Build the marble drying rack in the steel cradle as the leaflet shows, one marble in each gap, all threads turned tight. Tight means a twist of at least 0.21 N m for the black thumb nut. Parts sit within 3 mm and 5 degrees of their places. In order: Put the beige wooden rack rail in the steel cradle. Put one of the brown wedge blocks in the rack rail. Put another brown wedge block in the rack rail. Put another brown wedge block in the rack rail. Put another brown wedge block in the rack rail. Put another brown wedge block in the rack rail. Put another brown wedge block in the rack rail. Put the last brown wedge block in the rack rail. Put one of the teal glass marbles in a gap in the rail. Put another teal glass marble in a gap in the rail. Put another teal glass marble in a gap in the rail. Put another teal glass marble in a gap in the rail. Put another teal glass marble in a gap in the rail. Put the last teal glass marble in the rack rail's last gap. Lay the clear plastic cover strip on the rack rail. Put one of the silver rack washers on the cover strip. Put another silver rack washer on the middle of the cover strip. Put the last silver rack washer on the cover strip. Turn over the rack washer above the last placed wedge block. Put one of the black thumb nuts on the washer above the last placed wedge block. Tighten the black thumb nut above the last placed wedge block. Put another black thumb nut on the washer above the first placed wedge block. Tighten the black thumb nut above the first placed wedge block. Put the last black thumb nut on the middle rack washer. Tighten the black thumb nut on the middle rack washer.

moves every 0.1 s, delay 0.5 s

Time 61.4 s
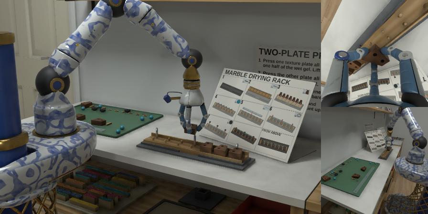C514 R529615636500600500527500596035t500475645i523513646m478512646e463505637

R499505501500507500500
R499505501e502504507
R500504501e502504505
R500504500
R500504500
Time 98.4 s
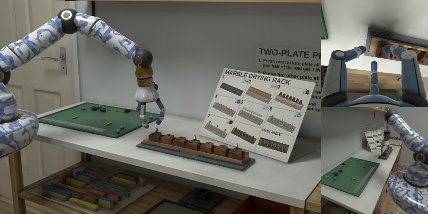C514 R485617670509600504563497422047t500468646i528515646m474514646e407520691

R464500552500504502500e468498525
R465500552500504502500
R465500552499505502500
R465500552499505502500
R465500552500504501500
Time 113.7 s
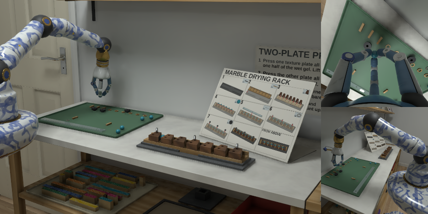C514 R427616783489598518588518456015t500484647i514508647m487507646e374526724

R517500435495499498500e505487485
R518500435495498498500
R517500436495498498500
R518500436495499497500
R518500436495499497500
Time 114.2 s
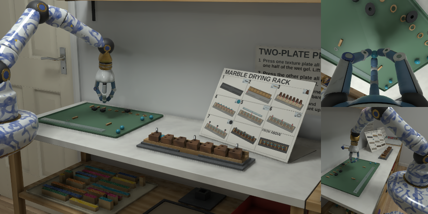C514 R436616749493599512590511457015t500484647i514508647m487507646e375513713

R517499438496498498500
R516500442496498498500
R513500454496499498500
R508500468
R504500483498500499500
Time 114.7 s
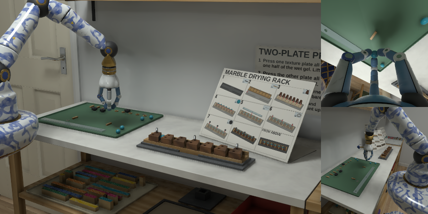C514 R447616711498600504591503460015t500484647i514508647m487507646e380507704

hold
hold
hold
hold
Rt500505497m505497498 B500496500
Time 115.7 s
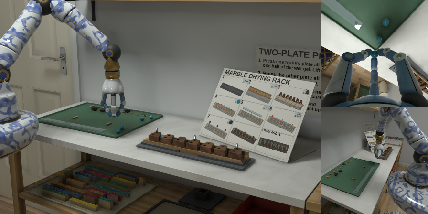C514 R452616692501600499592499461015t500484646i514508647m486507646e386506697

B500452499
B500448499
B500446500
B500445500
B500445500
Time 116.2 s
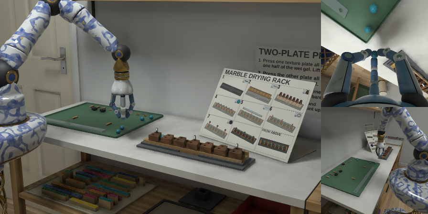C514 R466616683501600499592499461015t500485646i514508646m486507646e400506688

B499447499
R500499500 B499450500
B500455500
B500461500
B500467500
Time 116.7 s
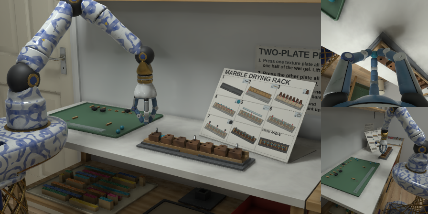C514 R490616666501600499592499461015t500485646i514508646m486507646e424506672

Rt500505498i494495496 B500475499
B500484500
B500493500
hold
hold
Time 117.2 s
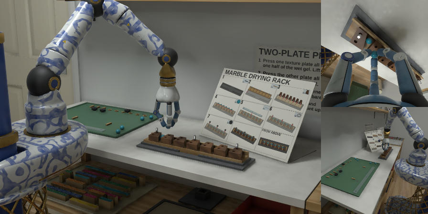C514 R510616652501600499592499461015t500485646i514508646m486507646e443506659

R500500500
hold
hold
R501509500
R503518500
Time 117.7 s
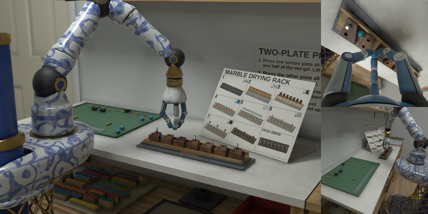C514 R513616651501600499592499461015t500484646i514508646m486507646e447506657

R503519500
R501514500
R499508500
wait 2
Ri495495497m506497497
Rt500504499i496497498m504498498
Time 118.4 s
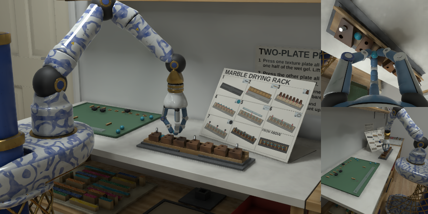C514 R513623651500600499592499461015t500484646i514508646m486507646e450509658

Rt500501499i499499499m501499499
Rt500499500i500501500m499500500
Ri501501500m499501500
Rt500498500i501501500m498501500
hold
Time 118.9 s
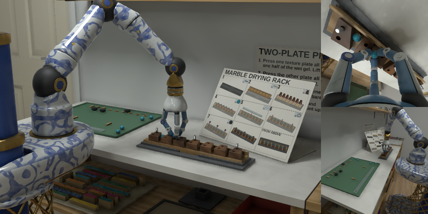C514 R513624651501600499592499461015t500484646i514507646m487507646e451510658

hold
Ri501500500m499501500
R500498500i501501500
R500487500t500499500m499501500
R496477503
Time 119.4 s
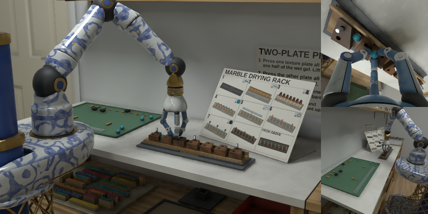C514 R513624651501600499592499461020t500482646i515509646m485508646e451510658

R479481517
R461491531500502500500m500501500
R452497538
R449499540500502501500
R448500541500502501500e461492508
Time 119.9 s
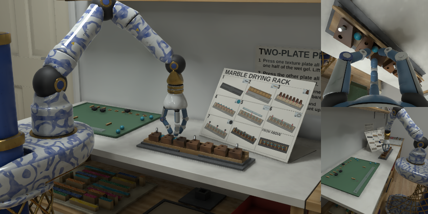C514 R512618652501600499592499460022t500481646i516510646m483509646e448507657

R447501540500502501500e461494508
R448503540500502501500
R449507539500502501500
R451514538500502501500
R455521535500502501500
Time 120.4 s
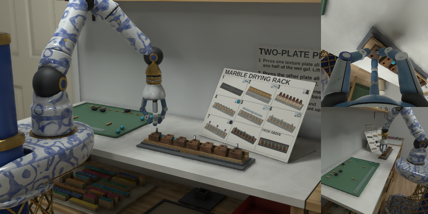C514 R488617671501600499590499457023t500481646i517510646m483510646e428500660

R465521527
R477516518501501500500
R488508509
hold
hold
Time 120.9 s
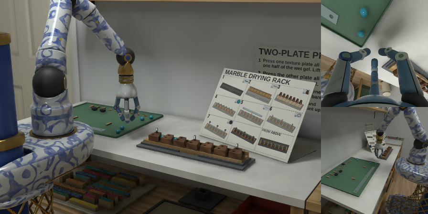C514 R461623692500600499589499454023t500481646i517510646m483510646e411501666

hold
hold
hold
R502508499
R503516499
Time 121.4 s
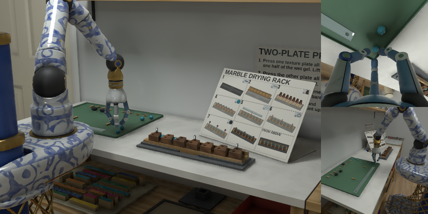C514 R454627697501600500588499453023t500481646i517510646m483510646e408503669

R502518499
R500514499
R499508499
R500503500
hold
hold
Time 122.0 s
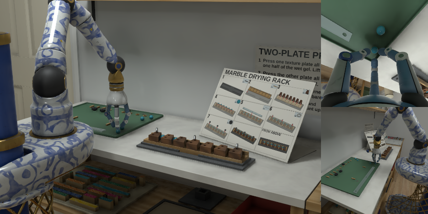C514 R455632697500600500588499453023t500481646i517510646m483510646e411506672

Rt500502500i498499500m502499500
Rt500504500i496498500m503498500
Rt500504500m503498500
Rt500504500i496498500m504498500
Rt500499500i500499500m500500501
Rt500503499i496497498m504498498
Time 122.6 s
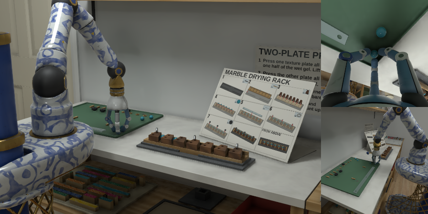C514 R455635697500600500588499453023t500481646i517510646m483510646e412507673

R500498500t500505497i493495496m507496496
R500489500i493496496
R501478499t500506498
R506466495i493496497
R514460490e494482478
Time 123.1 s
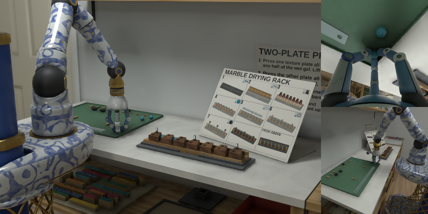C514 R455634697500600500588499453017t500483647i514508647m486508647e412507673

R528469479500499500500m506496497e507487483
R541483470499498500500e521494490
R549494464499498500500e529499495
R549498463e532503497
R548499463500499500500e532505497
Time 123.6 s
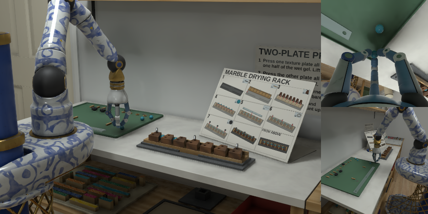C514 R457623695500600500588500453015t500485646i513508646m487508646e409500665

R549499463500498500500
R549499463
R549499463499498499500
R549500462
R549500463500499499500
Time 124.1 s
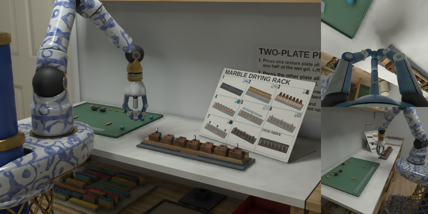C514 R480616678500600500590500456015t500485647i513508646m487508646e424499661

R547499464500499499500
R544499467500498499500
R535500474
R524500481
R512499490
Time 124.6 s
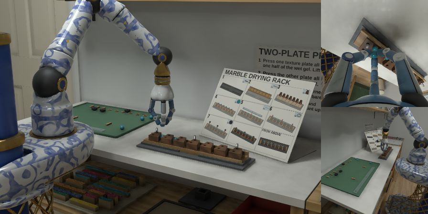C514 R506616658500600499591500459015t500484647i513508646m487508646e444505658

hold
hold
hold
R499509500
R499518501
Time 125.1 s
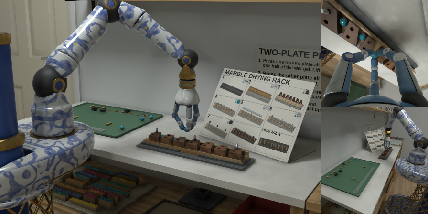C514 R525616643500600499592500460015t500484647i513508646m487508646e457511653

R499519501
R499515500500500499500e505508505
R499508500
R500503500
hold
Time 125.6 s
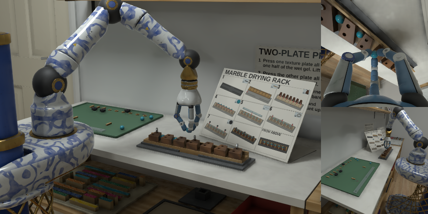C514 R525620643500600499592499461015t500484647i513508646m487508646e458512654

hold
Rt500504498i495497498m504497498
Rt500501499i498499499m501499499
Rt500499500i501500500m499500500
Rt500499500i501501500m499501500
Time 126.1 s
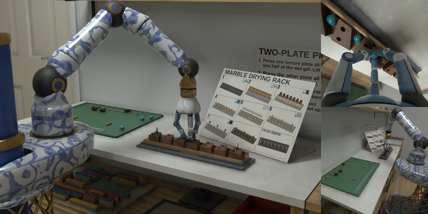C514 R525624643501600499592498461015t500484647i513508646m487508646e459514655

Rt500498500i502501500m499501500
Rt500498500m498501500
hold
Rt500499500i501501500m499501500
Ri501501500
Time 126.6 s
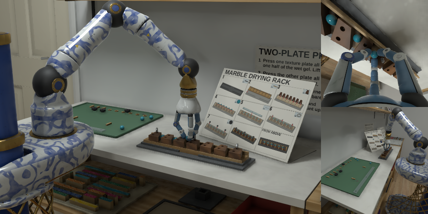C514 R525624643501600499592498461018t500483647i514509647m485508646e459514655

hold
R500498500i501500500
R500488500
R498479504
R492482522
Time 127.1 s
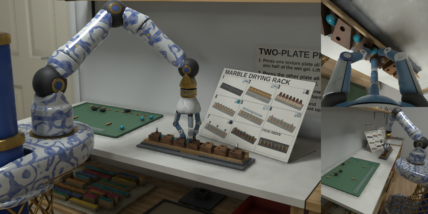C514 R525624643501600499592498461022t500481647i516510647m484509646e459514655

R486490542500501501500
R482496555
R480499559500501501500
R479500559500501500500
R480500559500501500500
R479500560501502500500e481510523
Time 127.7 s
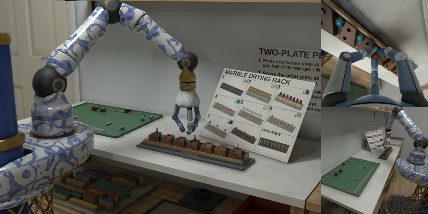C514 R523617650501600499592498460022t500481647i517510647m484510646e453511658

R480500560
R480500560501501500500
R480500559500501501500
R479500559500501501500
R480501559501501500500
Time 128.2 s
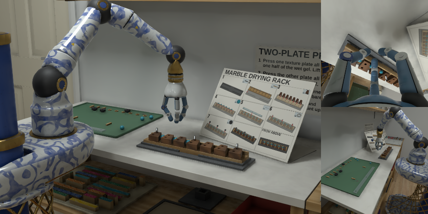C514 R511617685501600499591499458022t500481647i517509647m484510646e441514670

R480504559501502500500
R481508557
R482515555501501500500
R484521550
R488520539502501500500
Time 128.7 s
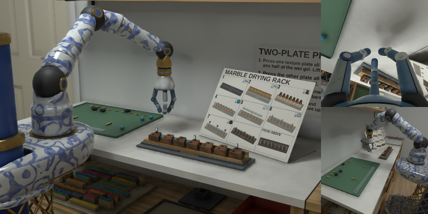C514 R501616714500600499590499456022t500481647i517509647m484510646e434523681

R492516526
R496508513
R500503504
R501500500
hold
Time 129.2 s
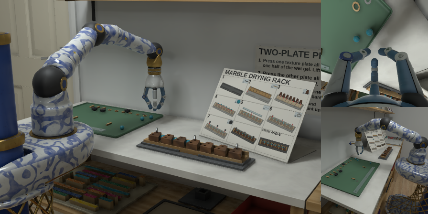C514 R490624743500600498589499454022t500481647i517509647m484510646e435541689

hold
hold
hold
R501499500
hold
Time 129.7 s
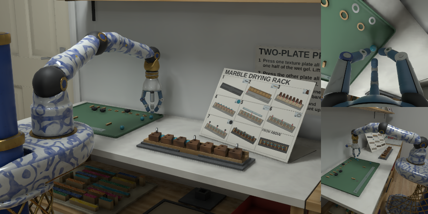C514 R489627748500600500589500454022t500481647i517509647m484510646e436544690

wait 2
R498508499
R496516499
R497518500
R499515500
R500509500
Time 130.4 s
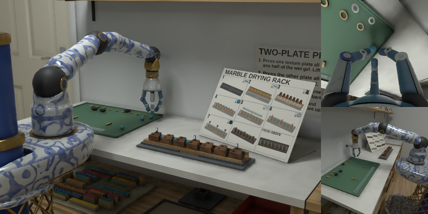C514 R489627748500600500589500454022t500481647i517509647m484510646e436544690

hold
hold
hold
Rt500505500i495497500m503498501
hold
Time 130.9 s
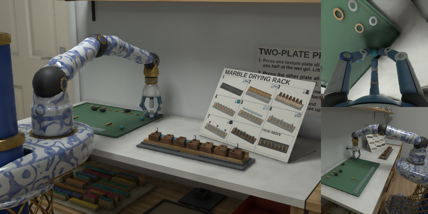C514 R488634748500600500589500454022t500481647i517509647m484509646e435547691

Rt500505500m504498500
Rt500502499i498499499m502499499
Rt500505497i494496496m506497496
Rt500506497i492495495m508496496
R500494500
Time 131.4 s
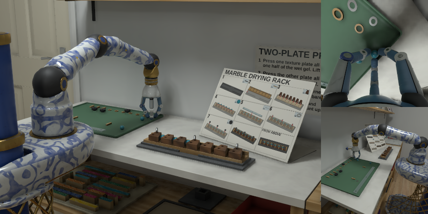C514 R488634748500600500589500454017t500484647i514508647m485508647e435547691

R500483500m507496497
R502470496e495484497
R506459488e495476494
R514462475
R523477459499499500500
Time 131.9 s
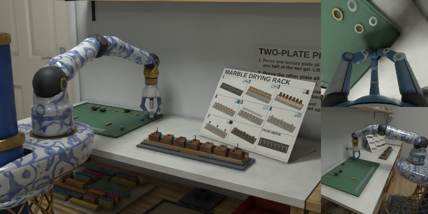C514 R488634748500600500589500454015t500485647i514508647m486508646e435547691

R529490449
R530496445499499500500
R530498444
R531499444499499500500
R531499445e517489485
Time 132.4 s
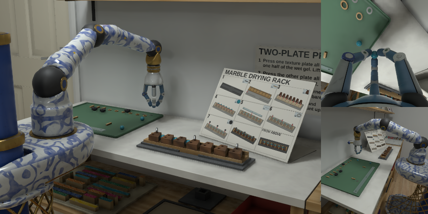C514 R494617738500600501589500454015t500485647i514508647m486508647e434533687

R531499445499499500500e518492485
R531499445e520494483
R531500444500499500500e522495482
R531499445
R531499445500499500500
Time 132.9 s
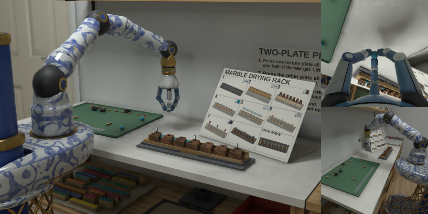C514 R513616705500600500590500456015t500485647i514508647m486508647e442523677

R531499445499499499500
R531499445499499499500
R531499445
R532500444500499500500
R532499444
